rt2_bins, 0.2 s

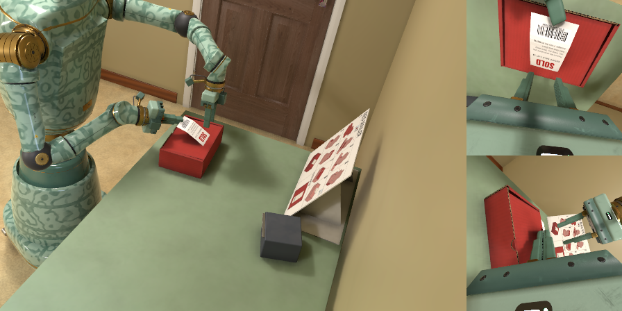R 486 45 885, 78 59 -20, 25 0 97, 0. L 591 56 911, 3 -13 -99, -2 99 -13, 42. Base. Camera 958 -1319 1830, -15 79 -59, 94 29 15

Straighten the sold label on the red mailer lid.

0 127 128 127 128 128 128 255 128 123 109 139 130 128 158 128 128 128
